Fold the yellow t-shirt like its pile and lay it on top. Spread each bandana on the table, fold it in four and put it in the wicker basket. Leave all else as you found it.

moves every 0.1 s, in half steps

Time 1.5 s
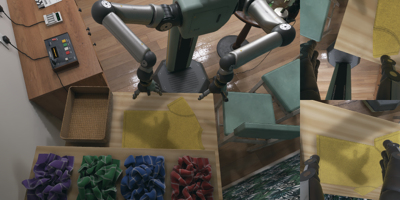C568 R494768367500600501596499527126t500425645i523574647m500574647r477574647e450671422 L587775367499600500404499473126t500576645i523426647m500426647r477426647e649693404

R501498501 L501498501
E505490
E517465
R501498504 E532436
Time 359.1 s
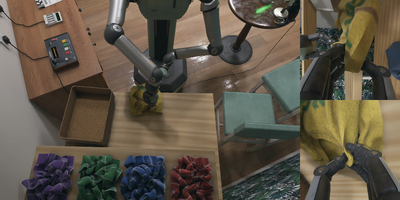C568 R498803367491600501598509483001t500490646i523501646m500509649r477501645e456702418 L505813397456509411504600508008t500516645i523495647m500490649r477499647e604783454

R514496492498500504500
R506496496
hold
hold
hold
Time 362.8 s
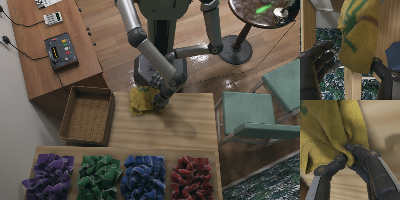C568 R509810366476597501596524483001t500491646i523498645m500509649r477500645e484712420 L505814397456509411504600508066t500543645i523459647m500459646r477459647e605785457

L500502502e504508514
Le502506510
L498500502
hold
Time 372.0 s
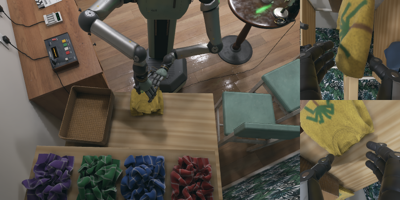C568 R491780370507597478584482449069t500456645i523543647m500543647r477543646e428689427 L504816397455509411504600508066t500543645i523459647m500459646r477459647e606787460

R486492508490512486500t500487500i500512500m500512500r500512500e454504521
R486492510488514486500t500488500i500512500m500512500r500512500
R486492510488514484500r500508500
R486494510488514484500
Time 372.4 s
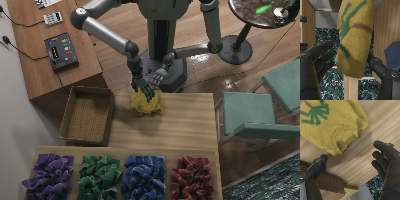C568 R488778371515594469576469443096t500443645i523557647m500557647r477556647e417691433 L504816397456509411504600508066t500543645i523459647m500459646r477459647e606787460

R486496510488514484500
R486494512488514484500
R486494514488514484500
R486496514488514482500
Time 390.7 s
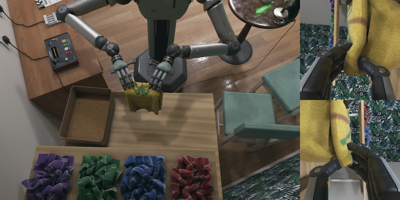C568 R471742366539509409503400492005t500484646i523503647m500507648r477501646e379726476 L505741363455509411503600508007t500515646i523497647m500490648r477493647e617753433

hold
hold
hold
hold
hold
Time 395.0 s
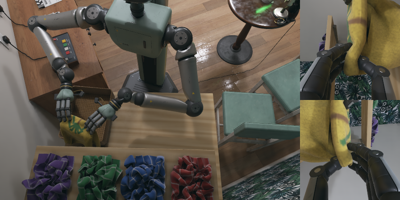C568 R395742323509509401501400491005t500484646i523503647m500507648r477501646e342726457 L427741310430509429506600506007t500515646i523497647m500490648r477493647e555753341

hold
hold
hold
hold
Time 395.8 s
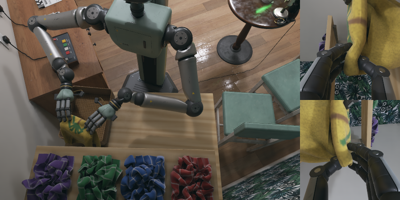C568 R395742323509509401501400491005t500484646i523503647m500507648r477501646e342726457 L427741310430509429506600506007t500515646i523497647m500490648r477493647e555753341

hold
hold
hold
hold
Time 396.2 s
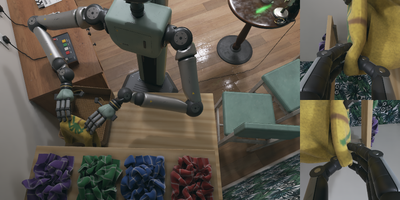C568 R395742323509509401501400491005t500484646i523503647m500507648r477501646e342726457 L427741310430509429506600506007t500515646i523497647m500490648r477493647e555753341

hold
hold
hold
hold
hold
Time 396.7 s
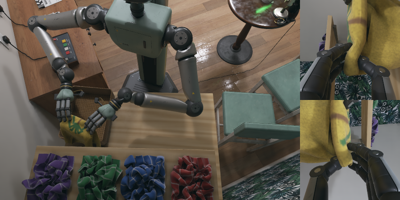C568 R395742323509509401501400491005t500484646i523503647m500507648r477501646e342726457 L427741310430509429506600506007t500515646i523497647m500490648r477493647e555753341

hold
hold
R499498496 L497500499500498500500
R495498491500498500500 L494500494500496500500
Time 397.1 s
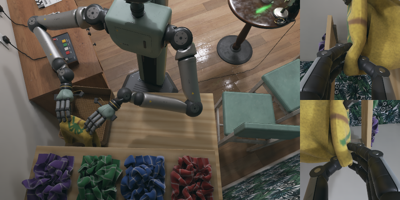C568 R395742322509509401501400491005t500484646i523503647m500507648r477501646e342726457 L426741309430509429506600507007t500515646i523497647m500490648r477493647e554754341

R488498485500496500500 L488500489498494501500
R485498480500494500500 L485502486498492501500
R483500474498494501500 L481504483498492501500
R481500471498492501500 L478504480498490501500
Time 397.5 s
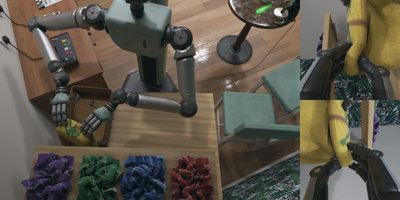C568 R391743317513508401501400492005t500484646i523502647m500507648r477501646e342726455 L422742305435508425506600506007t500515646i523497647m500490648r477493647e548754340

R480500467500492500500 L479504476499488503500
R479500463500492500500 L479506476499486503500
R482504462498490501500 L484508472498488501500e460492495
R482504462498490501500 L488510470498490501500e471494497
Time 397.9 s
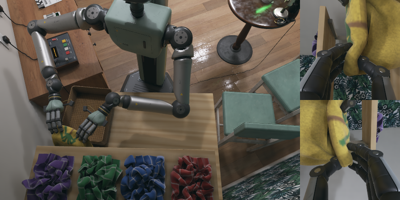C568 R386744308521507402501400493005t500484646i523502647m500507648r477501646e343727450 L418744299442507419504600505007t500515645i523497647m500490648r477493647e538752339

R484504461500492500500 L491514469498492501500e480502503
R487504462500492500500 L494516470498494501500e487506505
R489508463498492501500 L495518468499496503500e489508504
R491512461498494501500 L495518468497496503500
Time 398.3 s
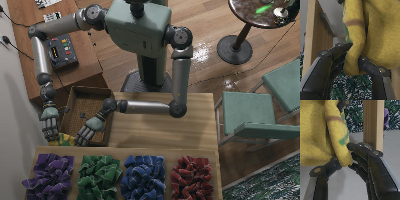C568 R383746300526507404502400494005t500484646i523502647m500507648r477501646e344729444 L416748291445505417503600504007t500515645i523497647m500490648r477493647e534753339

R491518461497496499500 L497518467498496501500
R491520463497496499500 L497518467498496501500
R494520464498496501500e513510457 L499514466
R495518461496496501500 L501510466498498501500
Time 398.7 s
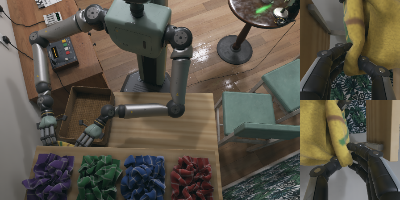C568 R381750292529505405501400495005t500484646i523502647m500507648r477501646e346731435 L414752285447504415502600503007t500515645i523497647m500490648r477493647e532754340

R497516461497496499500 L503508465
R499514460497496499500 L503508465
R501510460 L502506463
R501508460 L502508463
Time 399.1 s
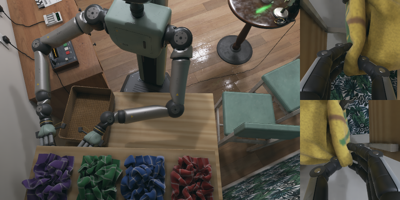C568 R380755281532503405501400497005t500484646i523502647m500507648r477501646e350735426 L414755275448504415502600503007t500515645i523497647m500490648r477493647e531755341

R501506460 L503506465e493496498
R501506460 L503504465e493494498
R501506460 L502504463e489496500
R502506457 L502506463e487498500
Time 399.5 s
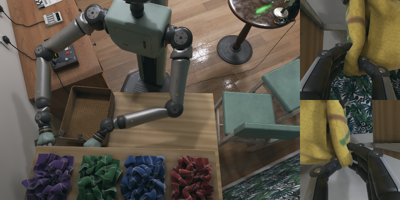C568 R379756273532503405501400497005t500484646i523502647m500507648r477501646e354736417 L414756267448504415502600503007t500515645i523497647m500490648r477493647e530754341

R502506457 L502504463e489496500
R502504457 L502502463
R502502457 L504502463
R502500457 L504500463
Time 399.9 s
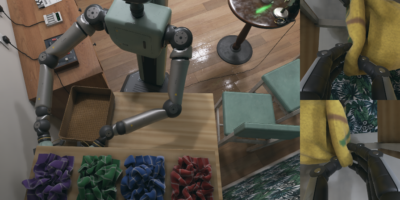C568 R379758262532503405501400497005t500484646i523502647m500507648r477501646e361738407 L414758258448504415502600503007t500515645i523497647m500490648r477493647e528754341

R501500460 L502500463
R501498461 L501498468
R501498468 L502498474
R502498474 L503498478
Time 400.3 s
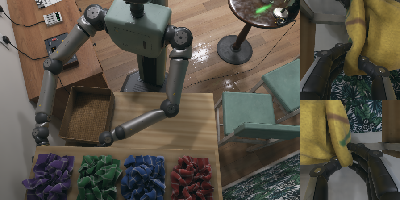C568 R379759253532503405501400497005t500484646i523502647m500507648r477501646e369738398 L414758250448504415502600503007t500515645i523497647m500490648r477493647e525752341

R500496483 L503498484
R502496489 L503498490
R502496495501502502500 L502496495
hold
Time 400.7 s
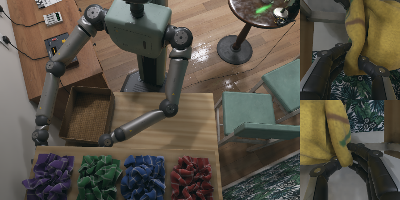C568 R379759250532504405501400497005t500484646i523502647m500507648r477501646e373738394 L414758248448504415502600503007t500515645i523497647m500490648r477493647e523752341

hold
L503498503
hold
hold
hold
R501496504
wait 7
R503500503 L503502503
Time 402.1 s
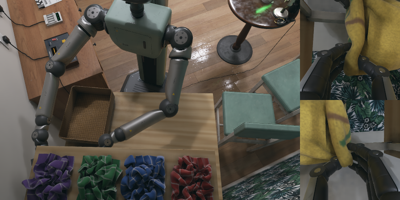C568 R379759250531504405501400496005t500484646i523502647m500507648r477501646e373737394 L414758248448504415502600503007t500515645i523497647m500490648r477493647e523752341

R503506503 L503506503
R502512506 L501512504
R502514506503500501500 L501516504502500499500
R502518506 L502520506e494500502
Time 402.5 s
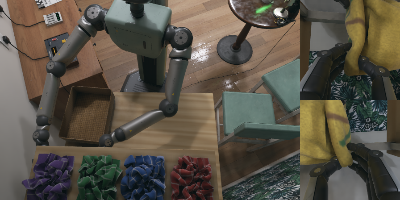C568 R379761251531504405501400496005t500484646i523502647m500507648r477501646e374738394 L414761248448504415502600503007t500515645i523497647m500490648r477493647e523753341

R503520508503500501500 L503520508502500499500
R503524509503500501500 L505522507503500497500
R504522511504500501500 L503524509505500496500
R503522514505500502500 L503520514505500496500
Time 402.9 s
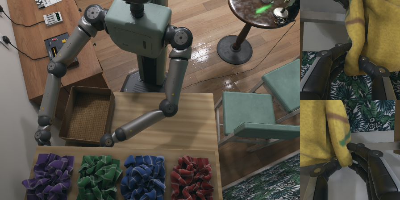C568 R379767252531507405502400494005t500484646i523502647m500507648r477501646e374740395 L414766249448507415504600506007t500515645i523497647m500490648r477493647e523754342

R502520518508500504500 L502518518505500496500
R502520525508500504500 L503518522505500496500
R503516527507500502500e483494512 L503518527508500497500
R501518527507500502500 L503518527507500495500
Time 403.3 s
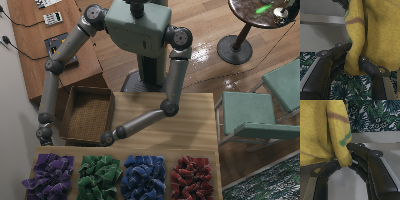C568 R379772256531512406504401488005t500484646i523502647m500507648r477501646e369740399 L414771253448512415507599510007t500515645i523497647m500490648r477493647e525756342

R503514527508500504500 L503516527507500495500
R503516527508500504500 L503516527507500495500
R503512527508500504500 L505514526507500495500
R503514527510500503500 L502514525509500495500
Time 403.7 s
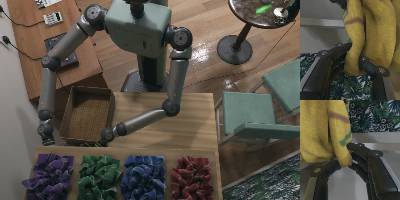C568 R379776262531519407506402482005t500484646i523502647m500507648r477501646e364739404 L414776259449519416510598516007t500515645i523497647m500490648r477493647e527758343

R502514525510500505500r500496498 L504514524511500494500
R502514525512500504500 L505512526509500495500
R503512527511498502500 L504512524509500495500
R503510527510498503500 L502512525509500495500e500500500
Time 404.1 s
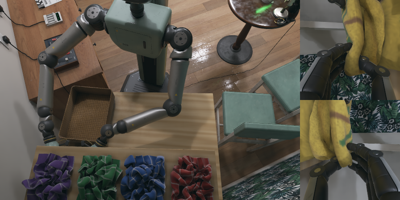C568 R379780267531527409508404474005t500484646i523502647m500507648r477501646e361737408 L414779264450527418514596523007t500515646i523497647m500490647r477493646e528760344

R502510525510500505500 L502510525509500495500
R502510523510500505500 L502510525511500494500
R502510525510500505500 L502510525511500494500
R502510523510500505500 L503508522508500493500
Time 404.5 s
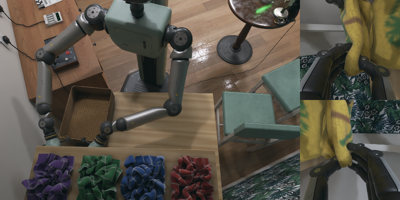C568 R379783272530535411511406467005t500484646i523502647m500507648r477500645e358734411 L414782269451535420518594530007t500515646i523497647m500490647r477493646e529760344

R502508523511500502500 L503508522508500493500
R503508520511500502500 L503508520511500494500
R503506520510500505500 L503508520511500494500
R502506518510500505500 L504506518509500495500
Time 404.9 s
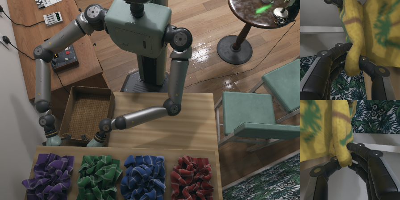C568 R380785276529542414513409460005t500484646i523502647m500507648r477500645e356732413 L414784273453542423522591536007t500515646i523497647m500490647r477493646e528762346

R502506518510500503500 L504504518507500495500
R501504515508500504500 L503504516507500495500
R500502513508500504500 L502502512505500496500
R503500509 L503502509505500496500
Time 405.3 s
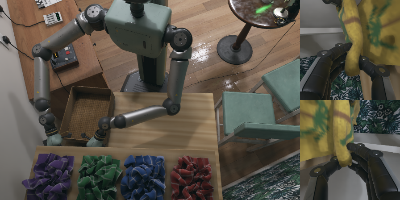C568 R380787280528548417515412455005t500484646i523502647m500507648r477500645e355730414 L414786277454548425525588541007t500515646i523497647m500490647r477493646e527764347

R503500508503500501500 L503500508
hold
hold
hold
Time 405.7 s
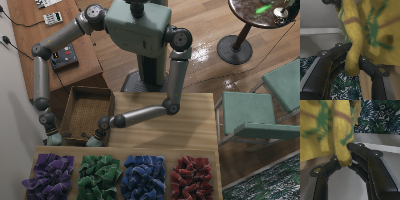C568 R380787281528550418516413453005t500484646i523502647m500507648r477500645e354730414 L414787278455550426526587542007t500515646i523497647m500490647r477493646e527764347

R502500506503500501500 L504500505504500499500
R501502510507498502500 L503502509505502496500
R503504514510498505500e502480489 L503504514509502495500
R503506516511498507500e502478489 L503506516510502492500
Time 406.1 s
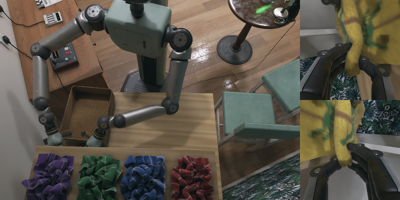C568 R380789283527555421518416448005t500484646i523502647m500507648r477500645e354728414 L414788280456555429529584547007t500515646i523497647m500490647r477493646e526766348

R501506516513496506500e504486488 L504508518510504492500
R501506516514496504500 L503508516513504494500
R503506514512498504500 L503506514513502494500
R500506513513500506500 L503506514510500492500
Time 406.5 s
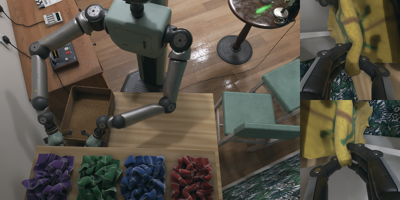C568 R380791286527562426521421442005t500484646i523502647m500507648r477500645e354725413 L414790283457562435534578552007t500515646i523497647m500490647r477494646e522769351

R500506513513500506500 L504506511512500492500
R502506512513500506500 L504506511512500492500
R501506510515500505500 L503506509512500492500e474496505
R501506510515500505500 L503506509510500492500e474494505
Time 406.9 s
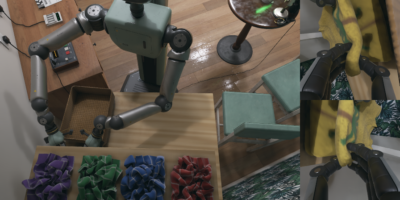C568 R380793288525571434524429434005t500484646i523502647m500507648r477500645e356722411 L414792285461571441539571559007t500515646i523497647m500491647r477494646e517769354

R501506508510500505500 L505504507508500493500
R500502506508500504500 L504502505507500495500
L503500503
L503500503501500497500
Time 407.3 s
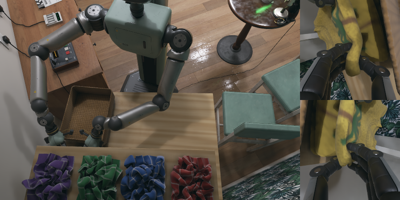C568 R380794289524574437526433430005t500484646i523502647m500507648r477500645e357720409 L414794287463574444541567562007t500515646i523497647m500491647r477494646e514769355

hold
L504496501
hold
hold
hold
hold
hold
R501498502
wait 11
Le494512513
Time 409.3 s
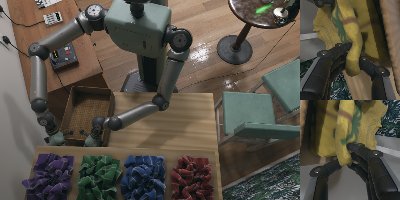C568 R380794289524574437526433430005t500484646i523502647m500507648r477500645e357720408 L414794287463574444541567562007t500515646i523497647m500491647r477494646e513769355

Le488524525
L503496501e485526531
Le485522531
Le485518529
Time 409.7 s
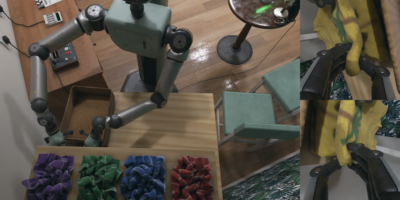C568 R380794289524574437526433430005t500484646i523502647m500507648r477500645e357720408 L414793286463575444541567562007t500515646i523497647m500491647r477494646e510775362

Le484516527
Le482514527
Le481510526
R500496500t500514494i500496498m500492496r500500499 L503496501498500501500t500486494i500506497m500507497r500503498
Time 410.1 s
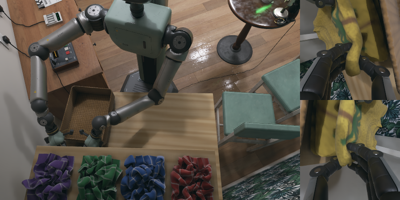C568 R380794289524574437526433430005t500484646i523502647m500507648r477500645e357720408 L414794286463575444541567562007t500515646i523497647m500491647r477494646e507778368

R502496499t500502497i500509500m500505498r500512501 L502494499t500498497i500493499m500496499r500492500
R503494497t500489499i500523501m500514499r500520502 L503494497t500511499i500479500m500484500r500482501
R503494497t500485499i500519500m500520499r500523501 L501492497t500516499i500475499m500480499r500482500
R506494498t500483500i500520500m500521499r500519501 L499492498t500518500i500477499m500481499r500481500
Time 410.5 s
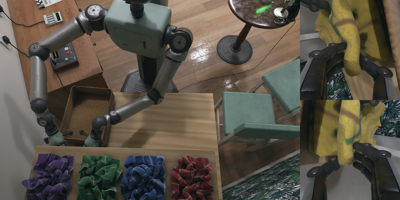C568 R380794288523574437526433430022t500478645i523518647m500517647r477516647e357720408 L414793286463574444541567562025t500522645i523481647m500479647r477481647e506778368

R506494498t500490500i500512499m500514499r500514500 L499492498t500512500i500488499m500490500r500489500
R505492496m500506500 L499494496t500505500
R505492496t500499500 L499492496
Ri500501500 L501492497t500499500i500501500m500501500
